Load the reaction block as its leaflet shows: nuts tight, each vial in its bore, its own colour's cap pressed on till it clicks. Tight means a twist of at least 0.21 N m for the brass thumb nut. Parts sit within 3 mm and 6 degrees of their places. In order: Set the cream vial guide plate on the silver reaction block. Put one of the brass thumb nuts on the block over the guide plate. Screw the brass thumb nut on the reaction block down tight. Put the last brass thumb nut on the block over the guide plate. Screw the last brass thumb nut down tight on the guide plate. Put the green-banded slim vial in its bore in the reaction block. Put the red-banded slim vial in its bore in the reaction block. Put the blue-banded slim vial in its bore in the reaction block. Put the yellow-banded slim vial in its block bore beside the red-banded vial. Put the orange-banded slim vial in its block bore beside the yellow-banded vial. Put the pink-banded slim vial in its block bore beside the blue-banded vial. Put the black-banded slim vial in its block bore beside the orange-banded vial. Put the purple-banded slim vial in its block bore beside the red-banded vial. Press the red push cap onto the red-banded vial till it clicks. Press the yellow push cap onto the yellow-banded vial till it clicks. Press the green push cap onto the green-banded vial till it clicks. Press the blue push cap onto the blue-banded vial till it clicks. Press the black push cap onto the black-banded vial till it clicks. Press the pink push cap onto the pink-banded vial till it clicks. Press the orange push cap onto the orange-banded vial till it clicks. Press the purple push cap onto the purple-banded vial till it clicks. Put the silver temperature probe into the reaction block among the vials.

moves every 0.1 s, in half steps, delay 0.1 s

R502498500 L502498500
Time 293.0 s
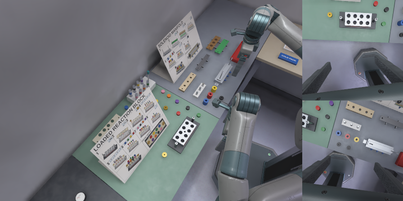C558 R610702425500600500542500591128e657670486 L572706328500600500542500591128e559675253

R502494500 L502494500
R502482500e498486499 L502482500e499486502
R504464499e498468500 L502464500e499468502
R504446499e498450500 L504446499e499448502
R504432499e498438499 L504432499e499438504
R504424499e498432499 L504424499e499432504
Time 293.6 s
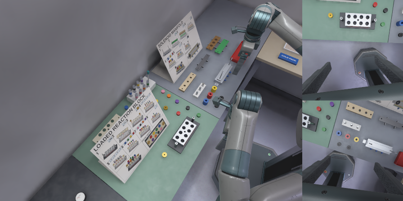C558 R610697425500600500542500591128e657663486 L572700328500600500542500591128e559668253

R502422500e497430497 L502422500e499432504
R502434500e498440499 L502434501e499440504
R502440500e498444499 L502438500e499444504
R502442500e498446499 L502442500e499446502
R502444500e498448500 L502444500e499446502
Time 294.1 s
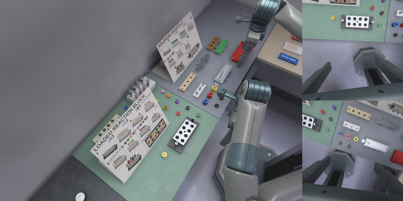C558 R610683425500600500542500591128e657651486 L572687328500600500542500591128e559655253

R504454499e500454502 L504454499e500452500
hold
hold
R502494500
hold
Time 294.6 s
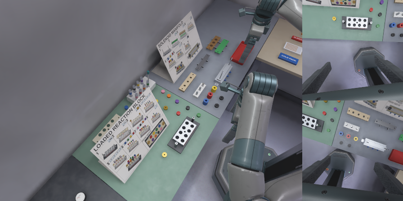C558 R610677425500600500542500591128e657645486 L572680328500600500542500591128e559649253

hold
hold
hold
B501502499
B504507497
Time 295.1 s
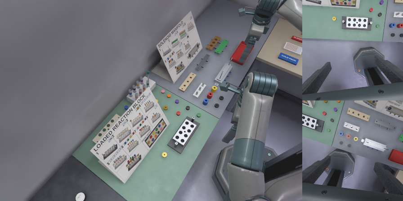C558 R610677425500600500543500591128e657644486 L572680328500600500542500591128e559649253

B509514493
B515522489
B520529485
B525536481
B529542478
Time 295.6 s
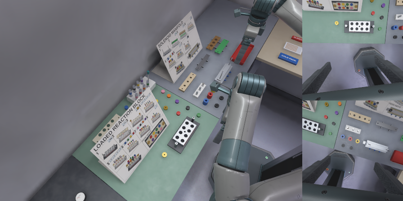C558 R601677422500600500546500589128e651645480 L559680326500600500546500589128e543649252

B533547476
B535551474
B538554471
B540557470
B541558469
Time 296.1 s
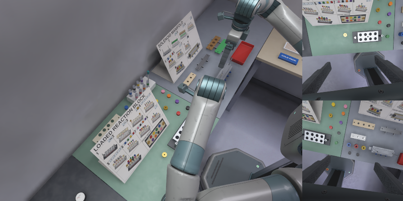C558 R582676415500600500555500584128e637645469 L530680325500600500555500584128e506649252

B541559469
B541559469
B540558470
B539555471
B536551473
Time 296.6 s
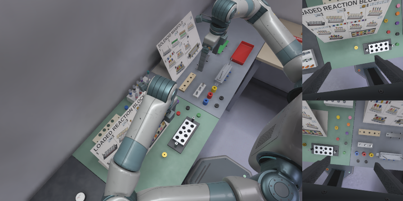C558 R558676410500600500564500577128e620644458 L497680326500600500564500577128e466649257

B533547475
B529543478
B525537481
B521530484
B516523488
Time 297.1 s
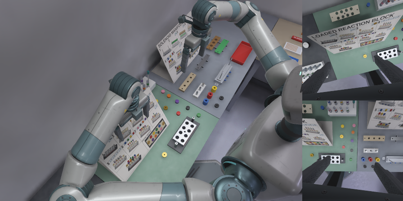C558 R542676408500600500570500572128e607644451 L474681329500600500570500572128e438649263

B511516492
B505508496
hold
hold
hold
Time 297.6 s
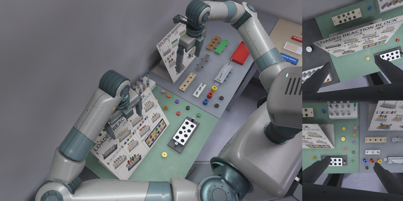C558 R540676409500600500571500571128e605644450 L471680330500600500571500571128e433649264

hold
hold
E498503
E487521
E470548
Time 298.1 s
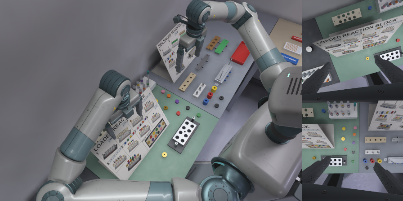C558 R539677409500600500571500571128e604644450 L470680330500600500571500571128e433649264

E455571
E452577
E463559
hold
hold
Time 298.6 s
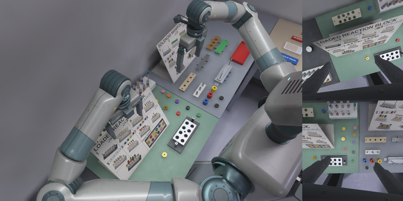C558 R539677409500600500571500571128e604644450 L470680330500600500571500571128e433649264

hold
hold
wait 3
Le501486496
Le503466483
Le505444472
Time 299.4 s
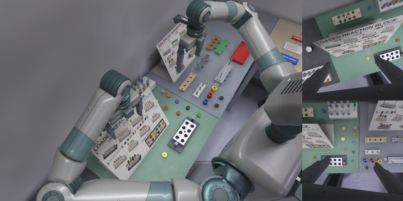C558 R539676409500600500571500571128e604644450 L470680331500600500571500571128e433647263

Le507438467
Le509434467
Le512434473
Le514434472
Le515434473
